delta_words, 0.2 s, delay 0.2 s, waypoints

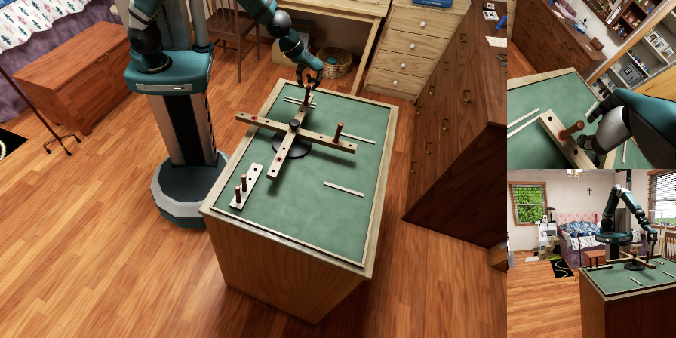R 188 592 825, 1 100 -2, 97 -2 -22, 15, tips 16 25 124, 15 68 125, 7 43 74. Base. Camera 767, -1 79 61, 100 1 0

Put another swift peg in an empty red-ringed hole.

R left 44 up 3 near 72 cw 8 open 1t500500500i500500500m500500499 B501500500
